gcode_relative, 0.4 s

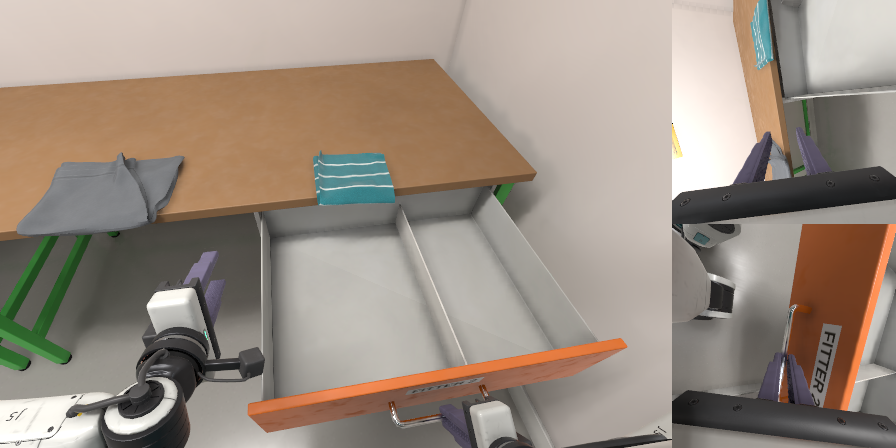R 223 -230 679, 47 3 -88, 88 2 47, 12. L 456 148 885, 91 0 -42, -42 0 -91, 45. Base. Head -9 49. Camera 147 -12 1328, 65 -10 -75, -15 -99 0

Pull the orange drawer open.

T1 G91 G1 X-8.3 Y0.7 Z0.0 A0.1 B1.3 C0.0 S0.2
